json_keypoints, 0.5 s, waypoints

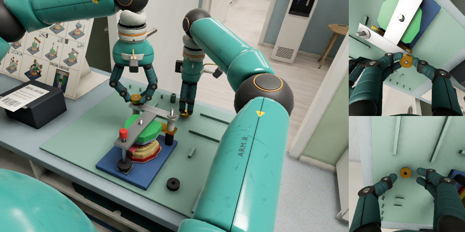R 615 -38 57, -3 -3 -100, -97 -25 4, 41, tips 0 -30 146, 12 29 147, -12 28 147. L 467 53 134, 1 -3 -100, -50 87 -3, 18, tips 0 19 144, 12 -16 146, -12 -18 146. Base. Camera 24 -224 467, 75 29 -60, 41 -91 8
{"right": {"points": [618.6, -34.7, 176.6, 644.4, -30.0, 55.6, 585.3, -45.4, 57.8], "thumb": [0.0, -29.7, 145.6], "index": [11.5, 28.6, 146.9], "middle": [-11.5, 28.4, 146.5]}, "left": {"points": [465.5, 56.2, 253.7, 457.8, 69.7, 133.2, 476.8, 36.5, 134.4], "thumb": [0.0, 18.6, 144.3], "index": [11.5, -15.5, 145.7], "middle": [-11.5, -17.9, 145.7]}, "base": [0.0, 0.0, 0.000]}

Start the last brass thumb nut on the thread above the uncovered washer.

{"right": {"points": [618.7, -34.5, 176.5, 644.4, -29.7, 55.5, 585.3, -45.2, 57.7], "thumb": [0.0, -29.5, 145.5], "index": [11.5, 29.1, 146.8], "middle": [-11.5, 28.3, 146.4]}, "left": {"points": [466.5, 56.3, 254.4, 456.3, 72.2, 133.8, 480.6, 34.1, 135.2], "thumb": [0.0, 22.9, 144.8], "index": [11.5, -19.2, 146.1], "middle": [-11.5, -21.9, 146.0]}, "base": [-0.1, 0.0, 0.000]}
